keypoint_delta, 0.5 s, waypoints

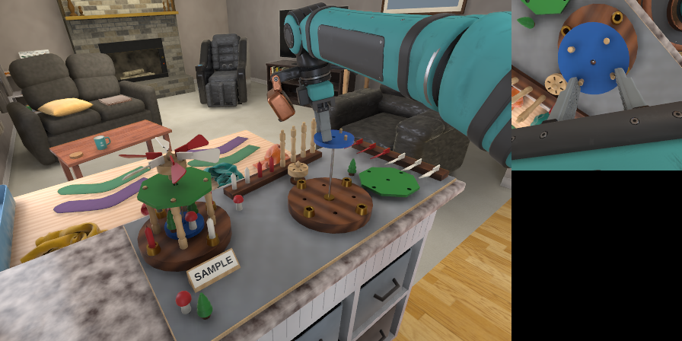R 148 255 646, 19 98 0, 0 -1 -100, 49. Camera 1350, -3 48 88, 100 5 0

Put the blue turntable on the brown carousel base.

R501509499500499492500500511
